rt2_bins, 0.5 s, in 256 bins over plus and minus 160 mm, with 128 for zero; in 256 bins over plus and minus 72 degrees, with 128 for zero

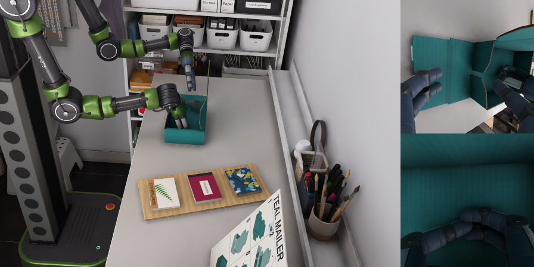R 557 -34 2, 31 11 -94, 6 -99 -10, 0, tips 0 -3 125, 12 0 129, -12 1 125. L 563 165 83, 19 -57 -80, -5 -82 57, 72, tips 0 45 145, 12 -44 147, -12 -45 146. Base. Camera 609 -1318 923, 0 81 -59, 100 3 5

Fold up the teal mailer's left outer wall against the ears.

0 128 128 128 128 128 128 255 128 122 134 128 134 132 128 134 132 128 132 129 118 134 125 109 128 128 128 128 128 128 128 128 128 128 128 128
